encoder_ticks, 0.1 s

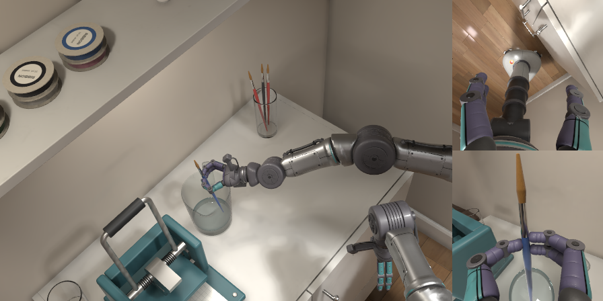R joints 104 19 23 42 12 15 51, 626 -295 996, 96 -17 -20, -17 -98 2, 4, tips 0 -10 84, 8 6 84, -8 6 84. L joints 123 4 80 92 123 82 -7, 273 -41 1006, 0 0 -100, 0 -100 0, 83, tips 0 50 96, 8 -49 97, -8 -49 97. Torso joints 283. Camera 491 407 2005, 6 -61 -79, -99 4 -10
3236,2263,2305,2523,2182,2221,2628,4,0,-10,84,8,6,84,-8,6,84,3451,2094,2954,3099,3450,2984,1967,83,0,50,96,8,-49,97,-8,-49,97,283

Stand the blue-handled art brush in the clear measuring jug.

3175,2268,2346,2485,2129,2225,2647,0,0,-6,81,8,3,82,-8,3,83,3451,2094,2954,3099,3450,2984,1967,83,0,50,96,8,-49,97,-8,-49,97,283
